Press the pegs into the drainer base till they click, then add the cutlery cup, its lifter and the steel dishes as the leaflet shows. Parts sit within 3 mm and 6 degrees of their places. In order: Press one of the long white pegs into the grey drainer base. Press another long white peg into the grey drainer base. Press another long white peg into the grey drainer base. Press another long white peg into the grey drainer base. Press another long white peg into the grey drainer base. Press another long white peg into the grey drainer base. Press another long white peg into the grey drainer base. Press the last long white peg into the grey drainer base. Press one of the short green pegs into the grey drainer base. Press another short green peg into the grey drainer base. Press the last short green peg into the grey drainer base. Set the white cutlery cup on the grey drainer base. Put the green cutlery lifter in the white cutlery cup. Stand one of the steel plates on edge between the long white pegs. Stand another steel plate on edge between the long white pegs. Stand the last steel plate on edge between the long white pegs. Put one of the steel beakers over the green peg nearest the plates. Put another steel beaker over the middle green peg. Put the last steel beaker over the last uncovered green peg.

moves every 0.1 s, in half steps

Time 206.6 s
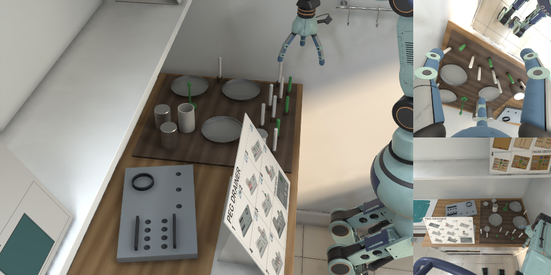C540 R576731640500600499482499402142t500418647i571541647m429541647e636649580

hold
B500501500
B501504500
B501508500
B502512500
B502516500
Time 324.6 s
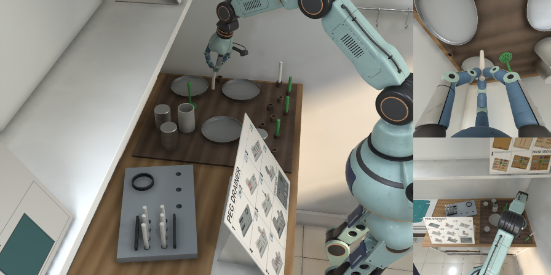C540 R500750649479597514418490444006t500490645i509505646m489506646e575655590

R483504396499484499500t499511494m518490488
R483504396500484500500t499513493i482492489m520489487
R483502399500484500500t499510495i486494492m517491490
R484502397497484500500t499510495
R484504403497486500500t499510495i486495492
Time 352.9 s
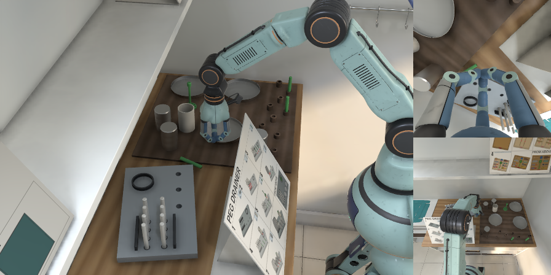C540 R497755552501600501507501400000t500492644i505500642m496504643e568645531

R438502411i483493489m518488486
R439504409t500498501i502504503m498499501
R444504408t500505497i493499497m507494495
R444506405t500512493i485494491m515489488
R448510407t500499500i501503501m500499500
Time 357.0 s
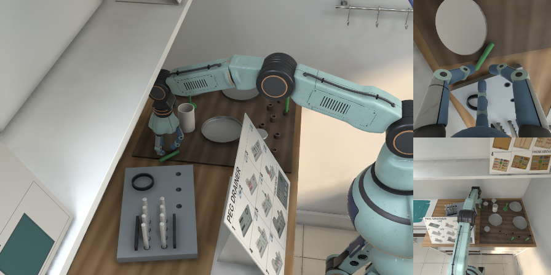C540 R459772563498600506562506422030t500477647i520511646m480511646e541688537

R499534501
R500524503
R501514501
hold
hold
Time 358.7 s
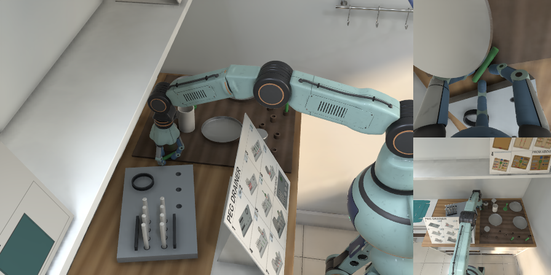C540 R458783564498600506562506422030t500476647i520511646m480511646e539694538

R500502500
hold
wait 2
Rt500505500i496498500m504498500
hold
Rt500505500
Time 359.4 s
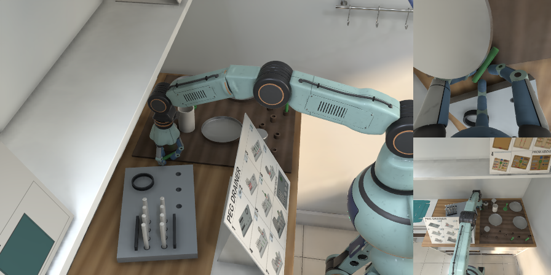C540 R458783564498600506562506422025t500480647i518510646m482510646e539695538

Rt500505500i496498500m504498500
Rt500505500i496498500m504498500
Rt500505500i496498500m504498500
Rt500500499i496497500m504497500
Rt500499500i496497500m504497500
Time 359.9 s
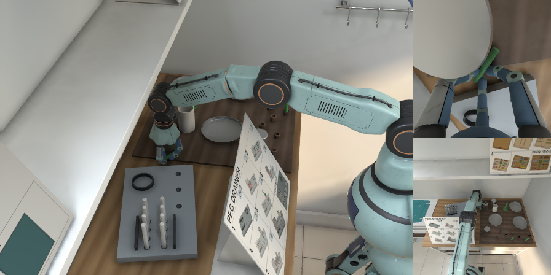C540 R458783564498600506562506422016t500484647i513508647m487508647e539694538

Ri495497500m505497500
Ri495496500m505497500
Ri495496499m505497499
Ri494496499m505496499
Ri494496499m506496499
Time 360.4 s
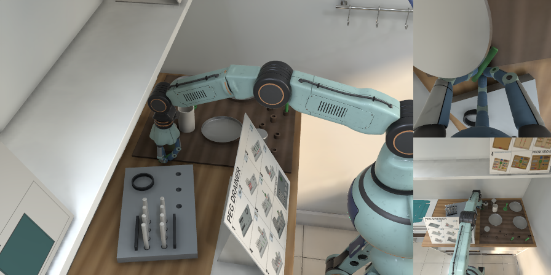C540 R458783564498600506562506422010t500482648i509506648m492506647e539694538

Rt500506497i495496496m505497497
Rt500510496i492494494m508495494
Rt500511495i490493492m509494493
Ri491494494
hold
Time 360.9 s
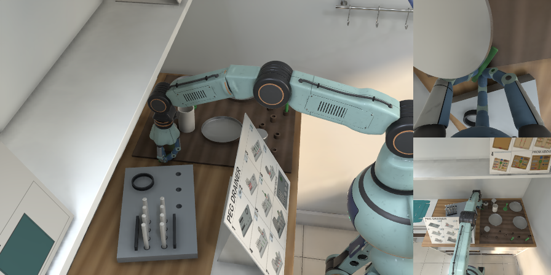C540 R458783564498600506562506422006t500483647i506505646m494505646e539694538

hold
R500494500
R500486500
R501482499
R503482497
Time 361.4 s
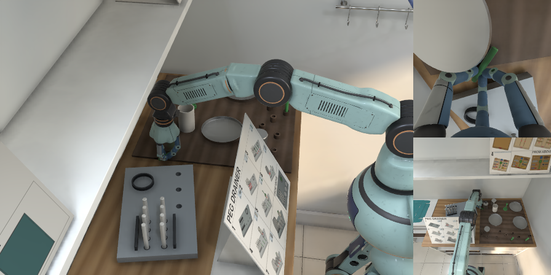C540 R459780564498600506562506422006t500483647i506505646m494505646e540693538

R505476493
R508470490
R509470489
R509474489
R505484493
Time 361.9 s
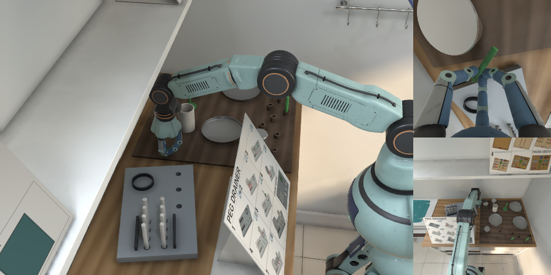C540 R461773562498600506562506422006t500483647i506505646m494505646e542685536

hold
hold
R514502501500506500500
R530500503497514500500
R545498505497520500500
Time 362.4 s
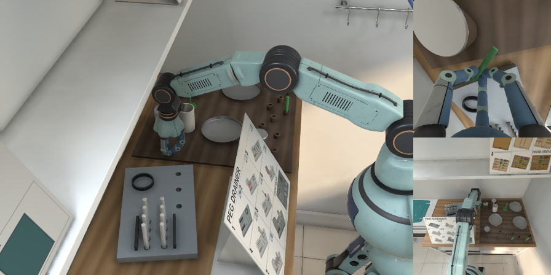C540 R464773562498600505558505419006t500483647i506505646m494505646e543680536

R558502507497526500500
R567506512494532500500
R570512517494536500500
R560518524496534498500
R548522526496530498500
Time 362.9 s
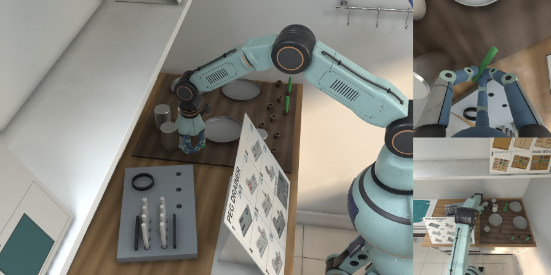C540 R480775566499600502532502405006t500483647i506505646m494505646e551668539

R536524522496524498500
R523522517496518498500
R514522509499510499500
R507520505
R501514501
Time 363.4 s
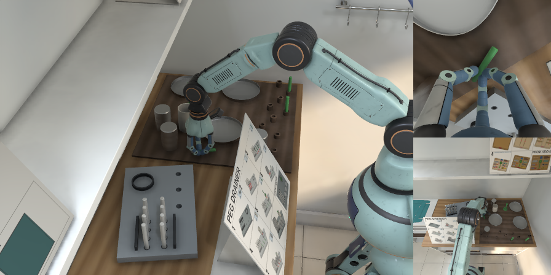C540 R487781569500600500519500402006t500483647i506505646m494505646e552668543

R500510500
R500506500
hold
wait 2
R500502500
hold
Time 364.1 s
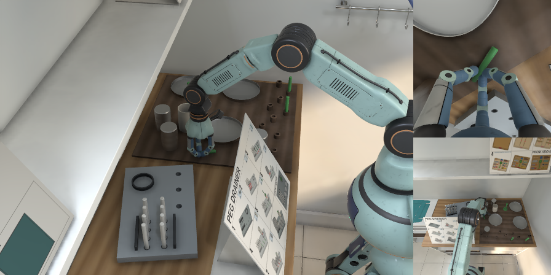C540 R487783570500600500519500402005t500483647i506505646m494505646e551669543

hold
Rt500508497i493495496m506495496
Rt500502498i502500498m498500498
Rt500496499i511505500m489505500
Rt500494500i514507501m486507501
Rt500493500i515507501m485507502
Rt500496500i508504501m492504501
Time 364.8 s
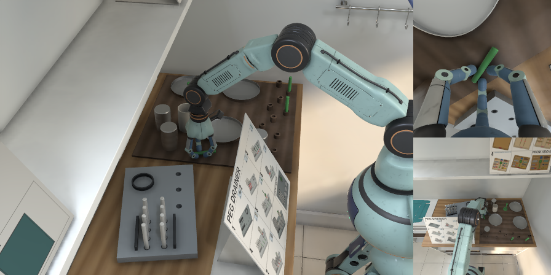C540 R487783570500600500519500402026t500478647i518511646m482510646e551669543

Ri503501500
hold
hold
Rm501500500
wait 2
R511500503
R522500504
R528498504
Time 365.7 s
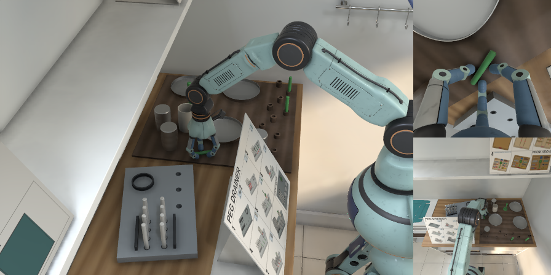C540 R489783570500600500519500402032t500476646i521512646m480512646e552667543

R528500507
R525500507
R521502505
hold
R503500500
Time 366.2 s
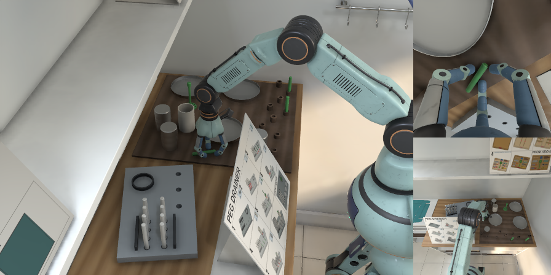C540 R495783571500600500519500402031t500476646i521512646m480512646e555664544

hold
hold
Rt500504500i496498500m504497500
hold
Ri496498500
Rt500504500i496498500m504498500
